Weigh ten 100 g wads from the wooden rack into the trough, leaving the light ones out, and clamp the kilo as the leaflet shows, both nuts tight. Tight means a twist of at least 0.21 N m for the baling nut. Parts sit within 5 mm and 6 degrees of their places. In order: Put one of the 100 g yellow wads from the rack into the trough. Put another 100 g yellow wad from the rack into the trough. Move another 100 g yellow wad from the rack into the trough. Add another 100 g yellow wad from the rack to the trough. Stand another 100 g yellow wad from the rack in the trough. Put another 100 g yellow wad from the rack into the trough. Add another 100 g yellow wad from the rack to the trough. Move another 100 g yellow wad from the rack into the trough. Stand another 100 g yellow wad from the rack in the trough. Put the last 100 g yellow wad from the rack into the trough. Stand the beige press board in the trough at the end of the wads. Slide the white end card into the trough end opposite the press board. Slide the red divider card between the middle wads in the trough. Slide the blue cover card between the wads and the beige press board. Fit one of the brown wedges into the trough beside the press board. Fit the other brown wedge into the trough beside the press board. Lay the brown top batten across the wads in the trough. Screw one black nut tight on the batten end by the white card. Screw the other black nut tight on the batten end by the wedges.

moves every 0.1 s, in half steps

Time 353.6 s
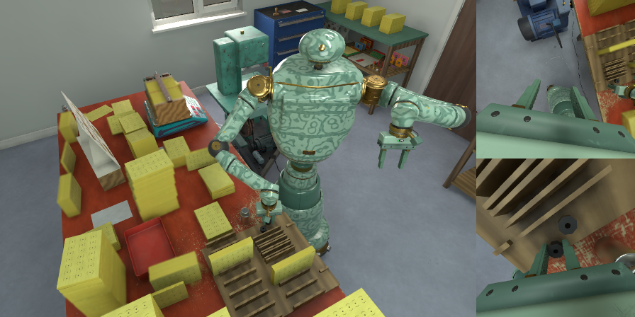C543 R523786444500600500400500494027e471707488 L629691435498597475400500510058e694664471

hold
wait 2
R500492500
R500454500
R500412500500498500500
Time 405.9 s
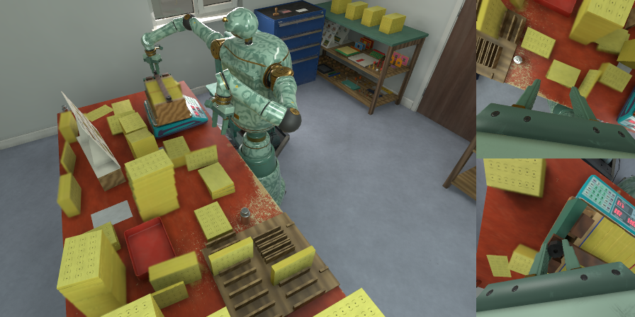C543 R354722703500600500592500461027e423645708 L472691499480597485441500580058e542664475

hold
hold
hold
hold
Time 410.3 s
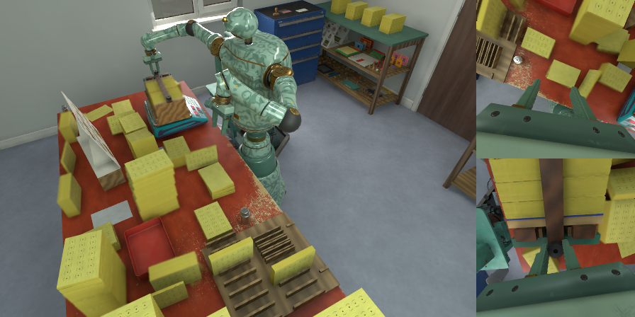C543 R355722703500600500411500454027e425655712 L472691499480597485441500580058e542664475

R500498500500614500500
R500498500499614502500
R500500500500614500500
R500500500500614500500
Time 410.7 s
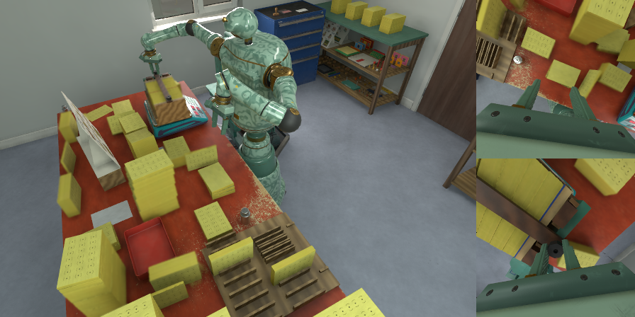C543 R354722703500600500407500537027e425655712 L472691499480597485441500580058e542664474

R500498500502614501500
R500500500502614501500
R502500501502614501500
R502500501502614501500
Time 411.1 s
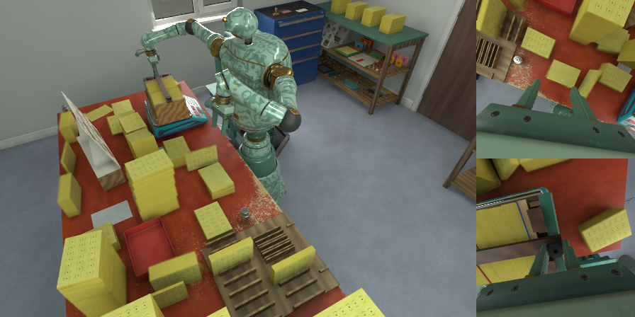C543 R354722703500600500467500594027e425653712 L472691499480597485441500580058e542664475

R502500501502614501500
R503500499502614501500
R503500499502614501500e498498499
R503500499501614498500
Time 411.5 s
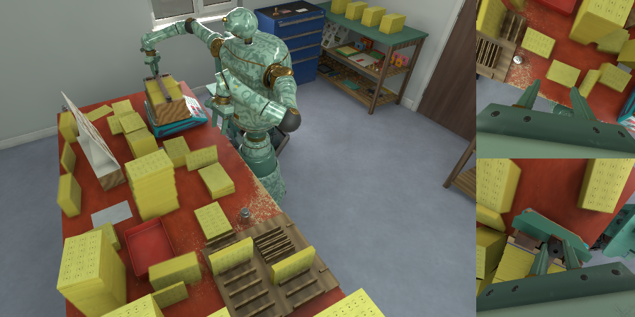C543 R354722703500600500550500587027e425652711 L472691499480597485441500580058e542664475

R503500499501614498500
R503500499501614498500
R503500499501614498500
R503500499501614498500
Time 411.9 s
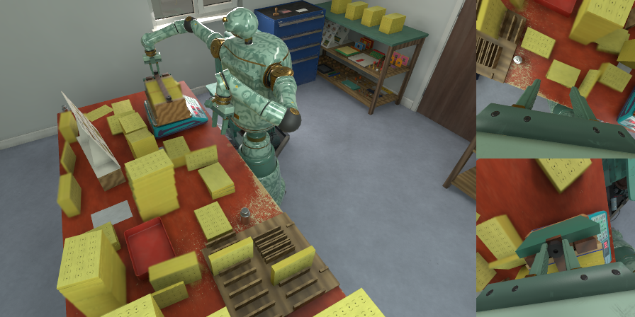C543 R354722703500600500598500519027e424649710 L472691499480597485441500580058e542664475

R503500499501614498500
R503500499501602498500
R503500499501562498500
hold
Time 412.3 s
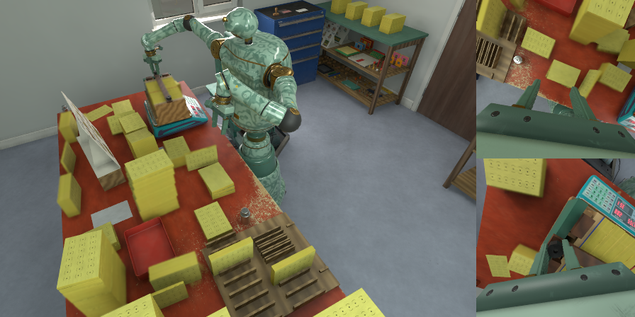C543 R354723703500600500592500462027e423646709 L472691499480597485441500580058e542664475

hold
R503500499501500498511
hold
hold
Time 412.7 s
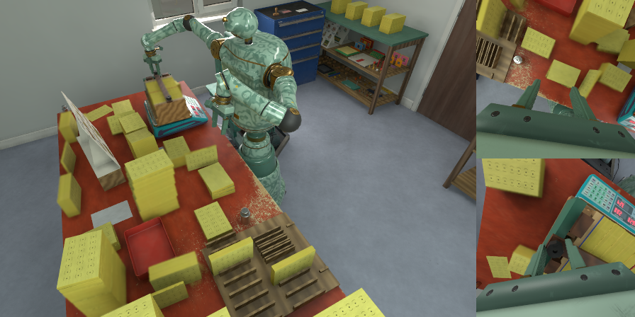C543 R355723703501600501592500460038e423646709 L472691499480597485441500580058e542664475

R500498500
R499498502500498500500
R501498503500470500500
R502500501500424500500
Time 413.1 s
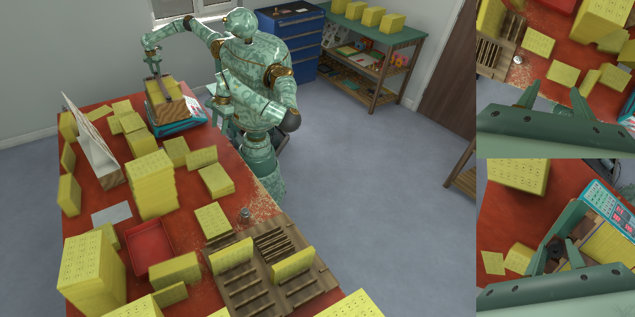C543 R354722703501600501597499476038e423647709 L472691499480597485441500580058e542664475

R501500498500394500500
R500500500500386500500
R500498500500386500500
R502498501501386498500
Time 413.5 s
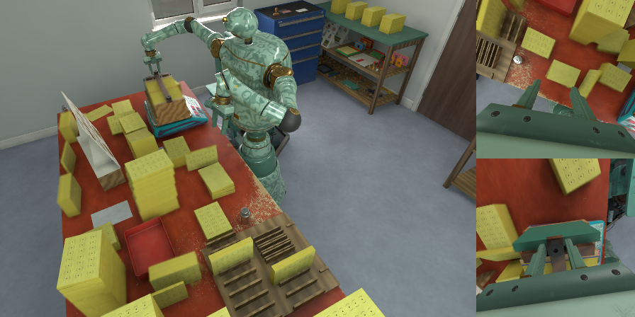C543 R354722703500600501582499557038e424650710 L472691499480597485441500580058e542664475

R502500501501386498500
R500500500500386500500
R500498500500386500500
R502500501501386498500
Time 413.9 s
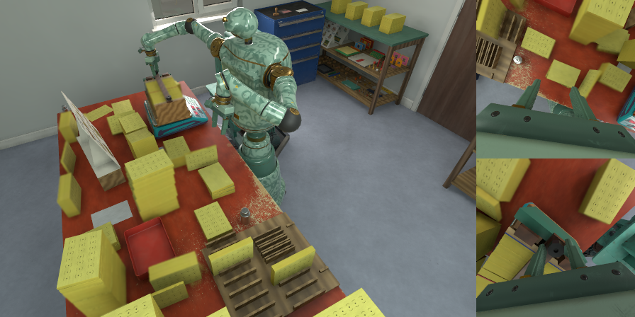C543 R355722703500600501511499599038e425652711 L472691499480597485441500580058e542664475

R500500500501386498500
R500500500500386500500
R500498500500388500500
R502498501500388500500
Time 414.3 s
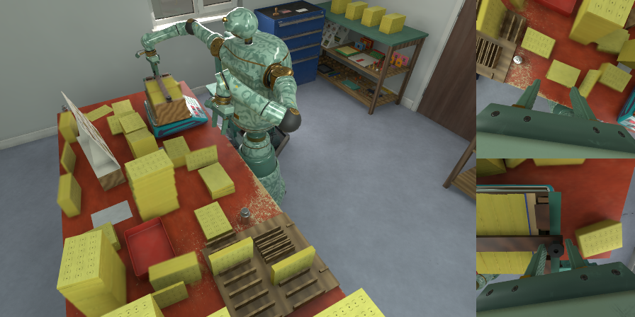C543 R354722703499600501432499574038e425653712 L472691499480597485441500580058e542664475

R500500500500386500500
R500500500500386500500
R500500500501386498500
R502498501501386498500
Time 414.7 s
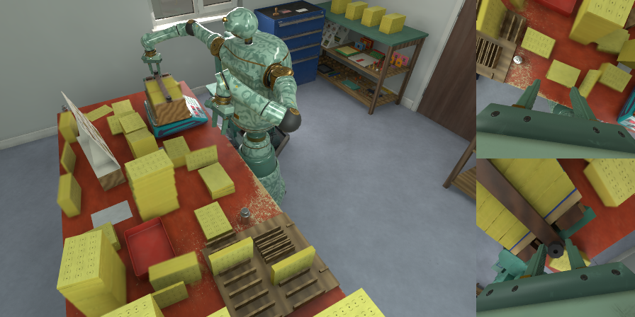C543 R354723703500600500400500497038e425655712 L472691499480597485441500580058e542664475

R502498501500386500500
R500500500500386500500
R500500500500386500500
R500498500500386500500
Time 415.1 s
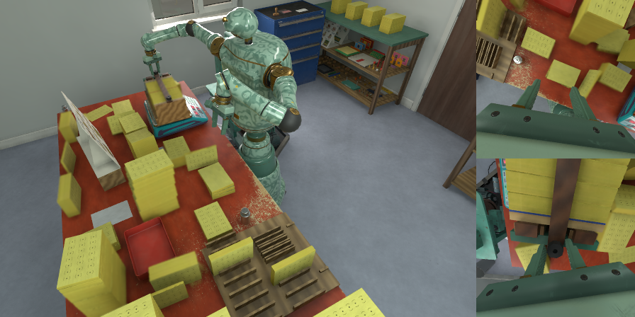C543 R354723703500600500437500423038e425656712 L472691499480597485441500580058e542664475

R502500501500416500500
R502500501500462500462
hold
hold
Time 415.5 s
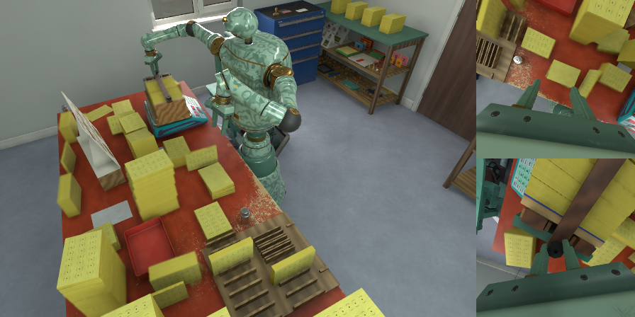C543 R355723703500600500460500408027e425656712 L472691499480597485441500580058e542664475

hold
hold
R500498500500530500500
R500498500500576500500
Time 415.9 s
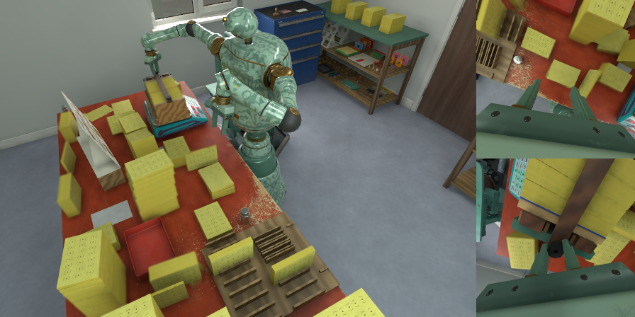C543 R355723703500600500446500416027e425656712 L472691499480597485441500580058e542664475

R500498500499604502500e501504503
R500498500499612502500
R500498500499614502500
R500498500499614502500
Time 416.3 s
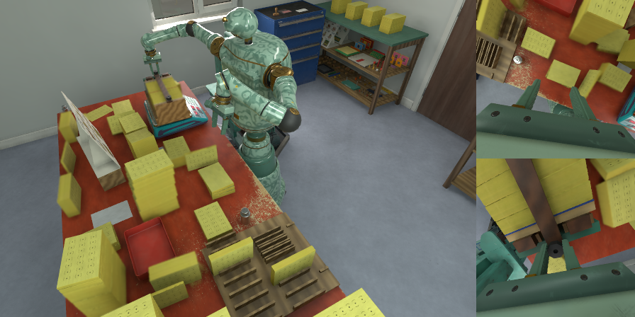C543 R354723703500600500401500484027e425656712 L472691499480597485441500580058e542664475

R500498500501614503500
R500498500502614501500
R500498500502614501500
R502498501502616501500
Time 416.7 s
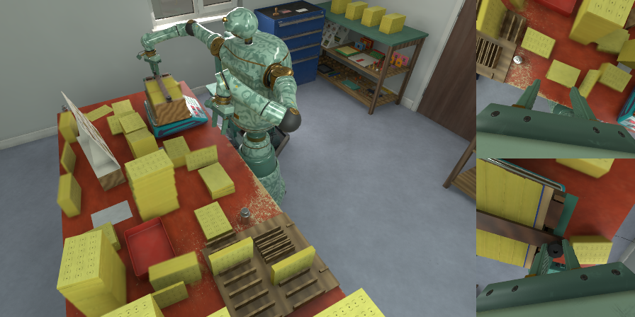C543 R354723703500600500424500565027e425655712 L472691499480597485441500580058e542664475

R502498501502614501500
R502498501502614501500
R502498501502614501500
R502500501502614501500
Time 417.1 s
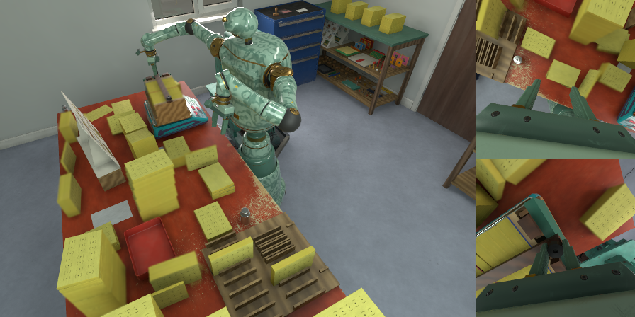C543 R354723703500600500499500600027e425653712 L472691499480597485441500580058e542664475

R502500501502614501500
R503498499502614501500
R503500499503614499500
R503500499503614499500
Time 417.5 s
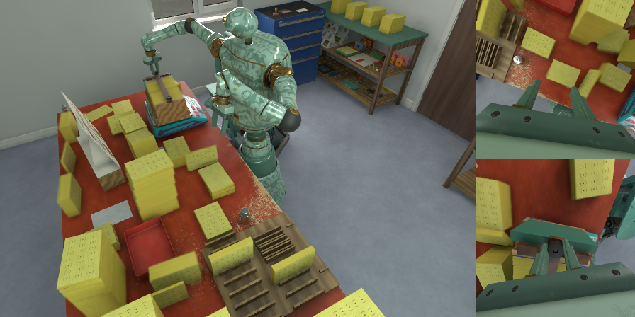C543 R354723703500600500575500566027e424651711 L472691499480597485441500581058e542664475

R503500499503614499500
R503500499503614499500
R503500499501614498500
R503500499501614498500
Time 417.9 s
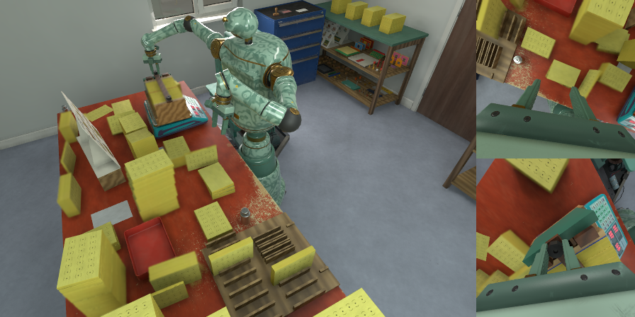C543 R354723703500600500599500487027e424648710 L472691499480597485441500580058e542664475

R503500499501584498500
R503500499501538498500
hold
hold
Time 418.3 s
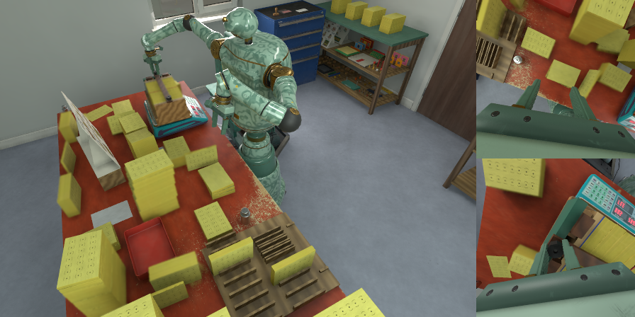C543 R354723703500600500592500460027e423646709 L472691499480597485441500580058e542664475

R503500499501500498511
hold
hold
hold
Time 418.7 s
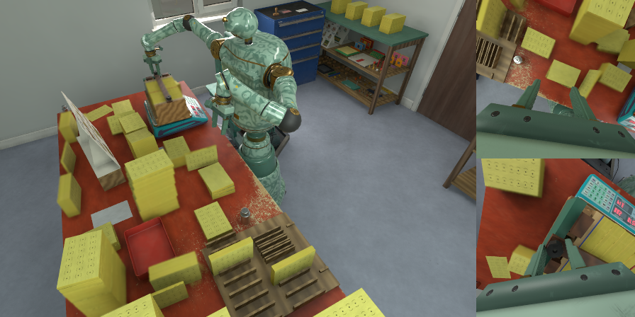C543 R355723703501600500592499460038e423646708 L472691499480597485441500580058e542664475

R499498502500488500500
R500498500500446500500
R500498500500406500500
R500500500500390500500
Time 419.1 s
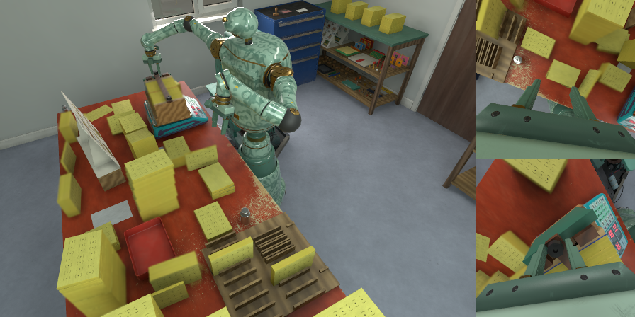C543 R354723703500600501600499507038e424648709 L472691499480597485441500580058e542664475

R502500501500388500500
R502500501500386500500
R500498500500386500500
R500498500500386500500
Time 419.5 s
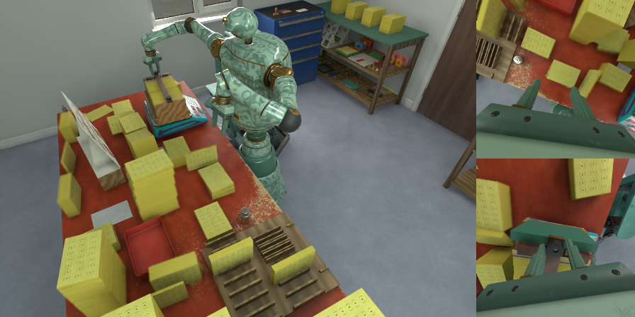C543 R354723703500600501568500573038e424651711 L472691499480597485441500580058e542664475

R500500500500386500500
R500500500500386500500
R500498500500386500500
R502498501500386500500
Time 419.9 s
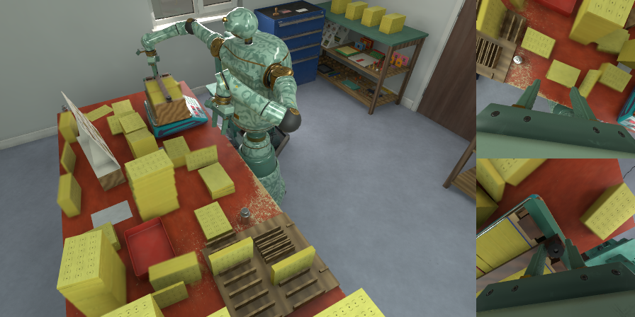C543 R354723703499600500490500599038e425652712 L472691499480597485441500580058e542664475

R502500501500386500500
R502500501500386500500
R500500500500386500500
R500500500500386500500
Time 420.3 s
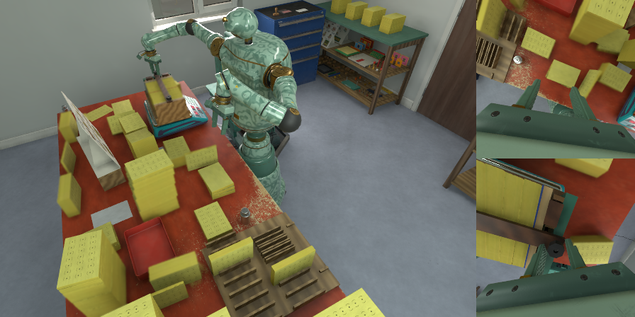C543 R354723703500600499412500548038e425654712 L472691499480597485441500580058e542664475

R500500500500386500500
R502498501500386500500
R502498501500386500500
R500500500500386500500
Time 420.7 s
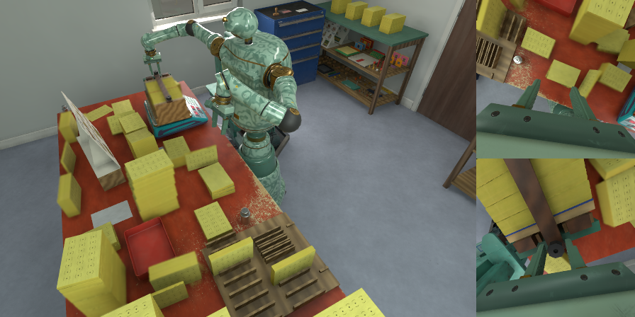C543 R355723703500600499406500466038e425655712 L472691499480597485441500580058e542664475

R500500500500386500500
R500498500499386502500
R500498500499398502500
R502500501500438500500
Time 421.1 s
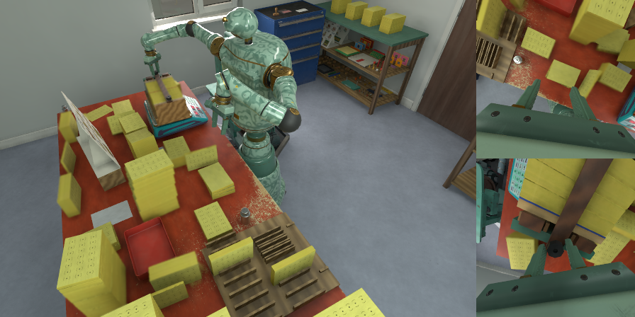C543 R354723703501600499457500410038e425656712 L472691499480597485441500580058e542664475

R503500499500478500462
hold
hold
R500498500
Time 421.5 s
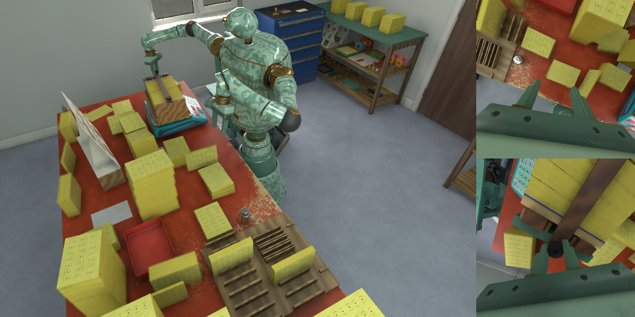C543 R355723703501600500461500408027e425656712 L472691499480597485441500580058e542664475

R500498500500512500500
R500498500500554500500
R500498500500594500500e504500501
R500498500500612500500
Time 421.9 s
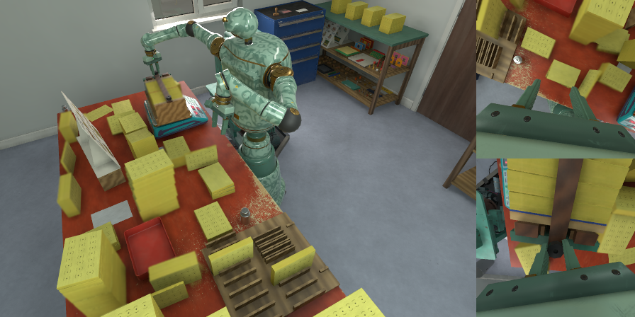C543 R355723703501600499423500437027e425656712 L472691499480597485441500580058e542664475

R500498500500614500500
R500498500500614500500
R500498500500614500500
R500498500500616500500
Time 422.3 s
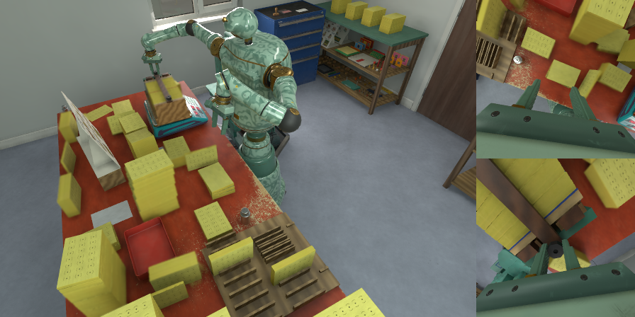C543 R354723703500600499401500517027e425655712 L472691499480597485441500580058e542664475

R502498501500616500500
R502498501501614498500
R502498501501614498500e498502499
R502498501501616498500
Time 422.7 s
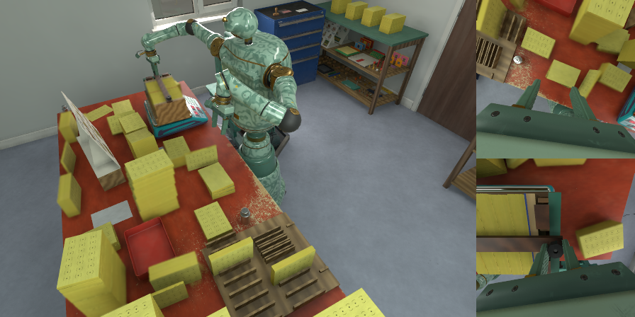C543 R354723703499600500449500586027e425654712 L472691499480597485441500580058e542664475

R502498501501614498500
R502498501501614498500
R503500499501616498500
R503500499501616498500
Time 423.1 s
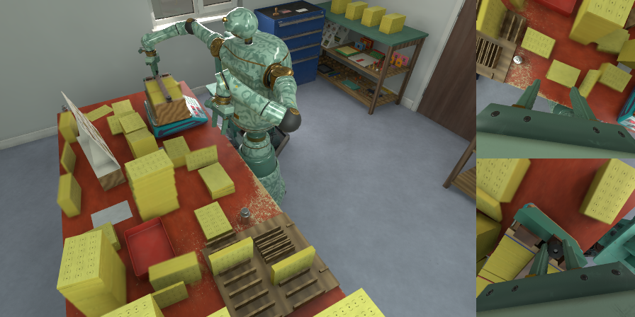C543 R354723703499600501533500595027e425652711 L472691499480597485441500580058e542664475

R503498499501614498500
R503500499500614500500
R503500499500608500500
R503498499500586500500
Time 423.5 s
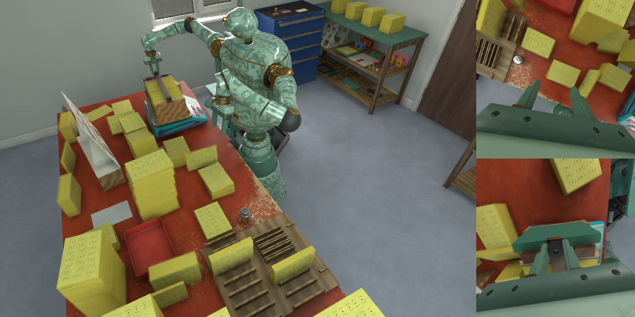C543 R354723703500600501591500541027e424650711 L472691499480597485441500580058e542664475

R503498499500564500500
R503498499500556500500
R503498499500550500500
R503498499500530500500
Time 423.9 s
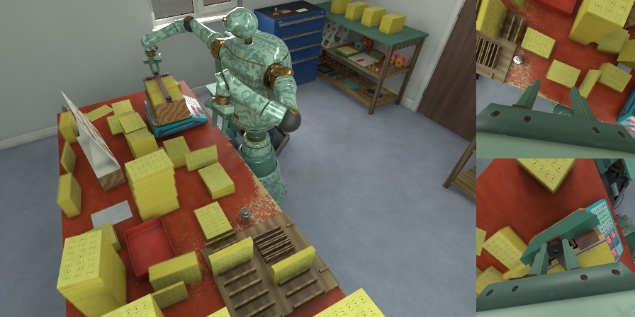C543 R354723703500600501600500504027e424648710 L472691499480597485441500580058e542664475

hold
hold
R501498498498500499512
hold
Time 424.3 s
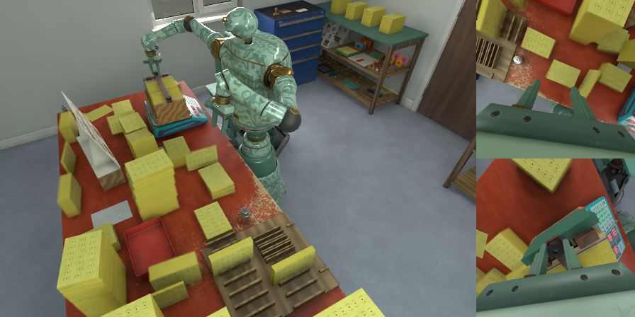C543 R354723703500600501600500503029e424648710 L472691499480597485441500580058e542664475

hold
R502500501
R502494501
R502464501e506490502
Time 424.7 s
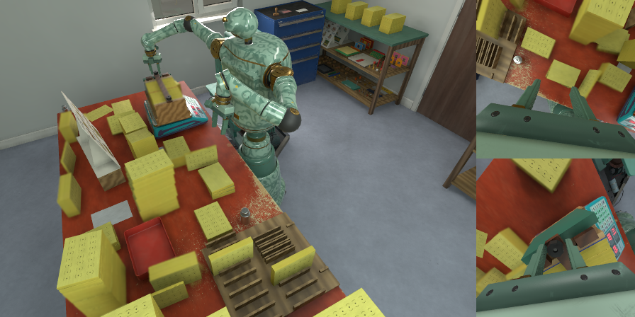C543 R355722703501600500600499503039e424648710 L472691499480597485441500580058e542664475

R503434499e510476501
R505420491502496501500e513468500
R512422479502490501500
R525448453504480501500
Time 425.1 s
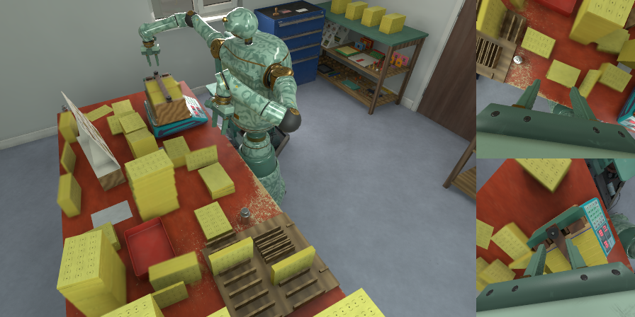C543 R356707701500600501600500506039e427641710 L472691499480597485441500580058e542664475

R534476431503470503500
R539488423503464503500
R540490421503462503500
R541490419502464505500
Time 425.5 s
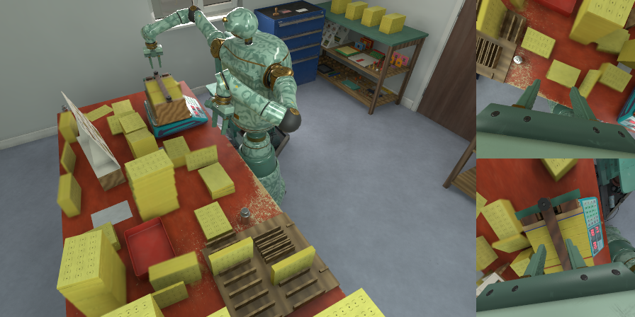C543 R364703683495600504594503534039e431635710 L472691499480597485441500580058e542664475

R541492419502464505500e506496502
R541492419503462503500
R539490418503462503500
R539490418503464503500
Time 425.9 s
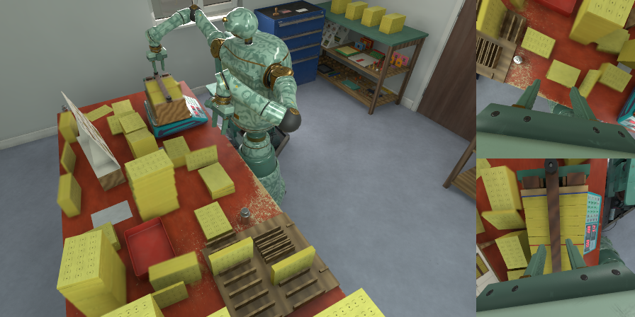C543 R373701665490599506581504558039e432634710 L472691499480597485441500580058e542664475

R541490419503464503500
R541492419503464503500e477508488
R539492418503462503500
R539490418503462503500
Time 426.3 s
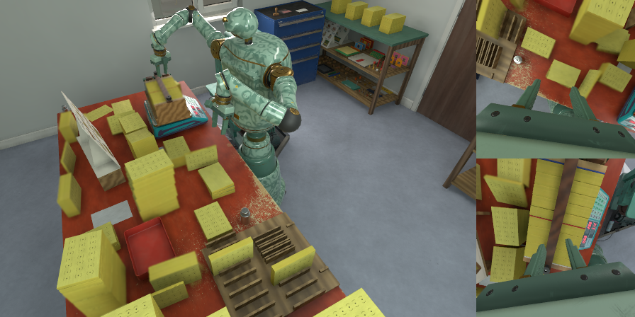C543 R380699650486599506565504576039e427634706 L472691499480597485441500580058e542664475

R539490418503464503500
R541490419501464504500
R541490417501464504500
R539490418503464503500e474460440
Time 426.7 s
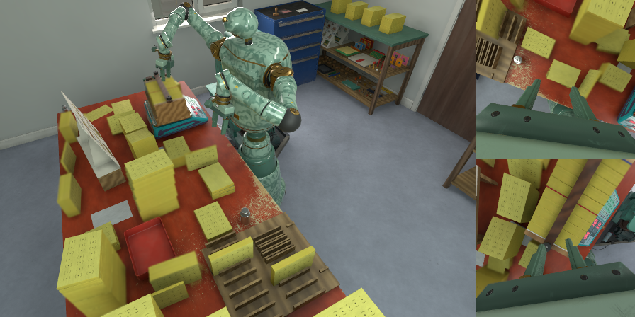C543 R389697632481598505542503591039e421627697 L472691499480597485441500580058e542664475

R539490418503462503500
R540490416501462503500
R540490416501464503500
R540490416501464503500e486468425
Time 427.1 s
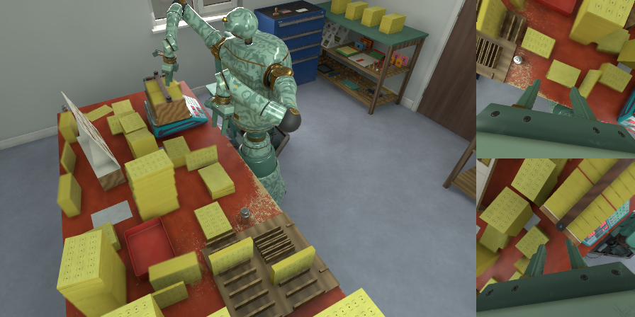C543 R397695614477597503515501599039e417617681 L472691499480597485441500580058e542664475

R536492426501466503500e489476435
R522496455499478502500e494488462
Re498498489
hold
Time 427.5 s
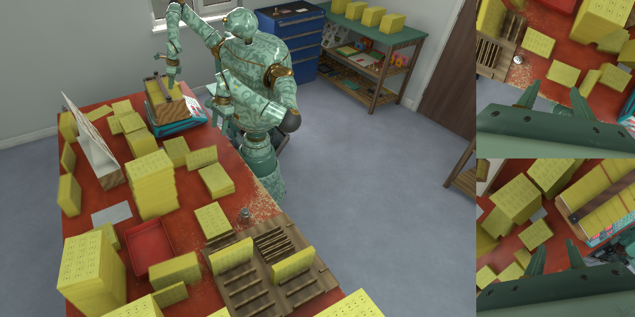C543 R402694604475597500499500600039e416613671 L472691499480597485441500580058e542664475

hold
hold
hold
hold
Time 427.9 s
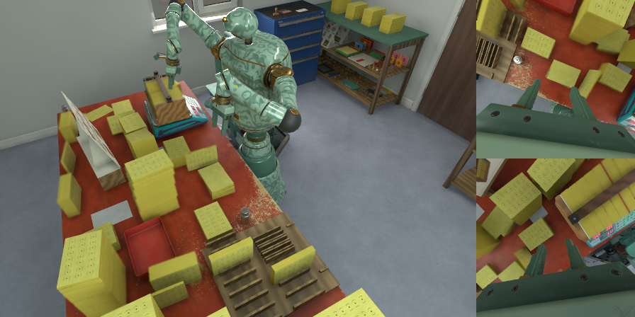C543 R402694604476597500499500600039e416613672 L472691499480597485441500580058e542664475

hold
hold
hold
hold
